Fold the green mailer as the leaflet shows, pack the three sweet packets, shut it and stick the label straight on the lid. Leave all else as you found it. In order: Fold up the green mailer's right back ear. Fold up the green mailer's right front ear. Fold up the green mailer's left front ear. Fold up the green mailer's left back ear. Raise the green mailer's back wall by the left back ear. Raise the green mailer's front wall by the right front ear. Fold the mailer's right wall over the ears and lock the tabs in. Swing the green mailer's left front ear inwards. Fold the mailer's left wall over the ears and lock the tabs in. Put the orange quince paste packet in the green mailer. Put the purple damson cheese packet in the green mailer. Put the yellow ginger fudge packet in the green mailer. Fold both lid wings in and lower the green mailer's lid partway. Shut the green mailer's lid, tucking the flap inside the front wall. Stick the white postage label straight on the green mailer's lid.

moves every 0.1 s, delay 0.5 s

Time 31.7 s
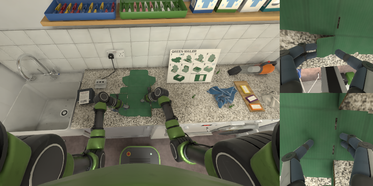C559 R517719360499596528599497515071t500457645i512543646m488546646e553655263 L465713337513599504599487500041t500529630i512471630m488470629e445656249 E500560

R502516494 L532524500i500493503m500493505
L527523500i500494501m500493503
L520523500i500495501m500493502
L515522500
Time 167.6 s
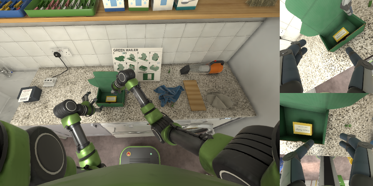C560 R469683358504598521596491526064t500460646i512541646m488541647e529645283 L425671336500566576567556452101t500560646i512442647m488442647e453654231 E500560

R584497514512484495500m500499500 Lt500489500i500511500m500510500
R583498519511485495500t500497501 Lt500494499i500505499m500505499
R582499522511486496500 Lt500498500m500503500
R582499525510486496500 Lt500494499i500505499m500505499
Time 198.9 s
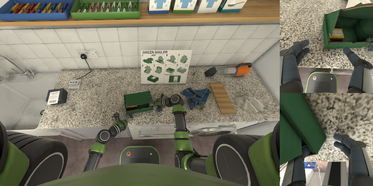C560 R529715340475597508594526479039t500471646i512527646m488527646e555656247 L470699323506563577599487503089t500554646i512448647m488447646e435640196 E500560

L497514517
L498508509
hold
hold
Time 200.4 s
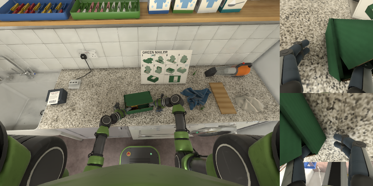C560 R529715340475597508594526479039t500471645i512527646m488527646e555656246 L467712344506563577599487503089t500554646i512448647m488447646e443652219 E500560

L509502501
L511502501t500500499
L512502501
L512502501
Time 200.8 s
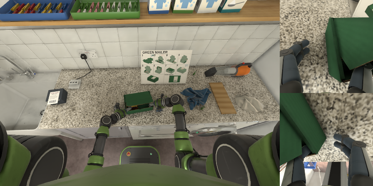C560 R529715340475597508594526479039t500471645i512527646m488527646e555656247 L467712345506563578599486503089t500554646i512448647m488447646e444652220 E500560

L511501501t500502500
L508501501
hold
hold
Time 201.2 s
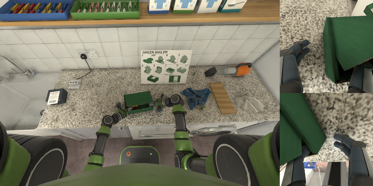C560 R529715340475597508594526479039t500471645i512527646m488527646e555656246 L470712345506563578599486503088t500553645i512448647m488447646e442652220 E500560

hold
Lt500501501
hold
L500502499501502499500
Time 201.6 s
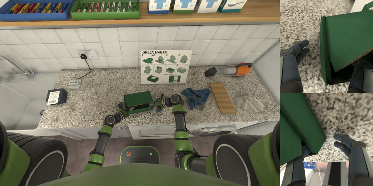C560 R529715340475597508594526479039t500471645i512527646m488527646e555656246 L473712346506563577599486503089t500554645i512448647m488447646e441652221 E500560

L500504500502505497500
L500504502503507495500
L500504502502509494500t500499500
L501503502502508495500
L503502501
L504501501
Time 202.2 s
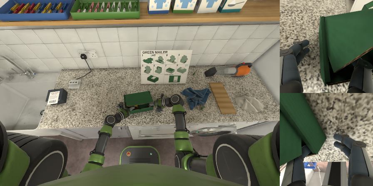C560 R529715340475597508594526479039t500471645i512527646m488527646e555656246 L473712346507563578599486503090t500555646i512448647m488447646e441652221 E500560

L505501500
L506502500
L506502500t500500499
L506502500
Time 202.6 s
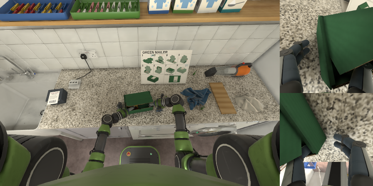C560 R529715340475597508594526479039t500471645i512527646m488527646e555656246 L473713347517560578598479494090t500555646i512448647m488447646e443653224 E500560

L506502500
L506502500
hold
Lt500500501
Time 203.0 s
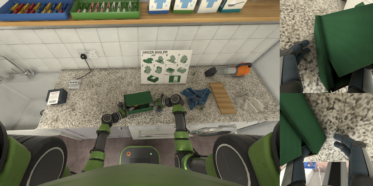C560 R529715340475597508594526479039t500471645i512527646m488527646e555656246 L475714347520559578597478492089t500554646i512448647m488447646e443653225 E500560

hold
Lt500500501
hold
Li500499500
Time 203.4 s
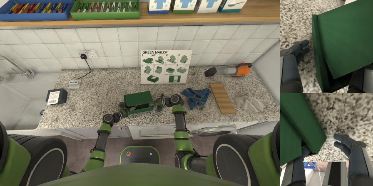C560 R529715340475597508594526479039t500471645i512527646m488527646e555656246 L477714348520559578597478492089t500554645i512448647m488447646e443654225 E500560

Lt500507500i500491500m500492500
Lt500521496i500475496m500476496
Lt500538488i500464490m500460488
Lt500539483i500459482m500460483
Li500471484m500474487
Lt500515489m500486490
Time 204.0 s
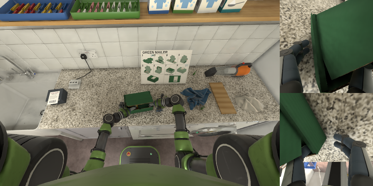C560 R529715340475597508594526479039t500471645i512527646m488527646e555656246 L477714348520559578597478492090t500555646i512447647m488447646e443654225 E500560

Lt500507495
hold
L498499498499499500500
L489499494497493502500
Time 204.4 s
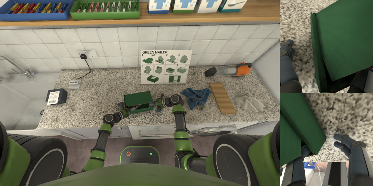C560 R529715340475597508594526479039t500471645i512527646m488527646e555656246 L477715348520559578597478492126t500593634i512407636m488407635e442654225 E500560

L479499489494487503500
L477499487493484504500
L479497487493485504500
L483497488494486504500
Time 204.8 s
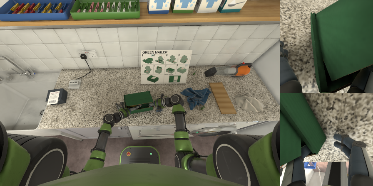C560 R529715340475597508594526479039t500471645i512527646m488527646e555656246 L477714348520559578597479492126t500603627i512398629m488400630e442654225 E500560

L484497489494487504500
L482499488493486505500
L479499489494485506500
L481501491496489505500
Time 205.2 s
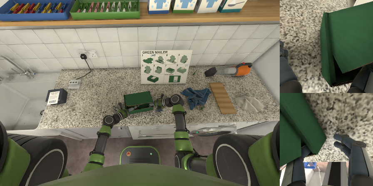C560 R529715340475597508594526479039t500471645i512527646m488527646e555656246 L471714345508565576598482506126t500603626i512398629m488400630e442653221 E500560

L486504494498493503500
hold
hold
L499501499500500500500
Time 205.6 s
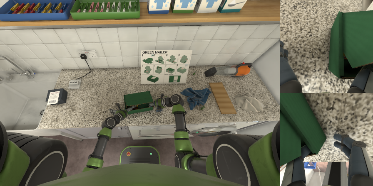C560 R529715340475597508594526479039t500471645i512527646m488527646e555656246 L465714341493570571597488522126t500603626i512398629m488400630e440651217 E500560

hold
hold
hold
L500500500
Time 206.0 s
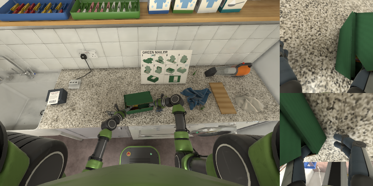C560 R529715340475597508594526479039t500471645i512527646m488527646e555656246 L460715339485572568595492530126t500603626i512398629m488400630e439650215 E500560

L499503500
L499505501
L499505500
L500505500
L502504501t500499501
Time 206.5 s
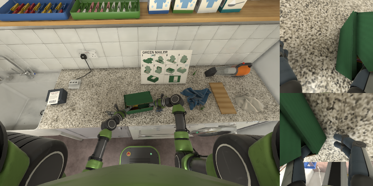C560 R529715340475597508594526479039t500471645i512527646m488527646e555656246 L460715339485572568595492530126t500603626i512398629m488400630e439650215 E500560

L504502503
L506501504
L507501505t500498502
L508501506
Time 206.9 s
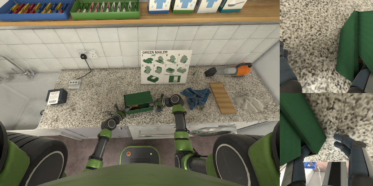C560 R529715340475597508594526479039t500471645i512527646m488527646e555656246 L460717340485572568595491530126t500604626i512398629m488400630e440651216 E500560

L509501507
L510502507t500498502
L508502505
hold
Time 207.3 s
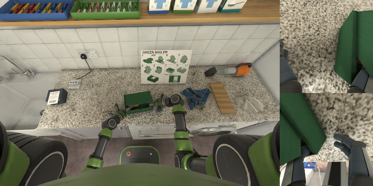C560 R529715340475597508594526479039t500471645i512527646m488527646e555656247 L462717341486572568595491530126t500604626i512398629m488400630e439651217 E500560

Lt500498501
hold
Lt500497501
hold
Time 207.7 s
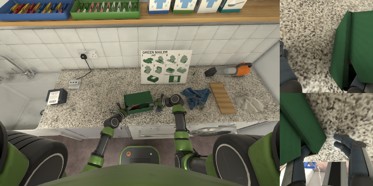C560 R529715340475597508594526479039t500471645i512527646m488527646e555656247 L464717343486572568595490530126t500604626i512398629m488400630e439652220 E500560

L499502500
L498503502t500502498
L497502503t500504497
Rt500500501 L497499503498500502500t500505496
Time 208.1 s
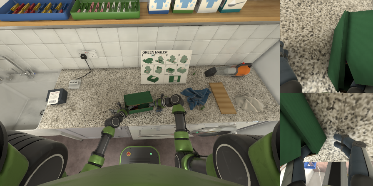C560 R529715340475597508594526479039t500471645i512527646m488527646e555656246 L465717344486572568595490530126t500602627i512398629m488400630e438652221 E500560

L497496499496499501500t500504496
L496495490491497499500t500503497
L494497479486494497500t500504497
L492500472482491496500t500505496
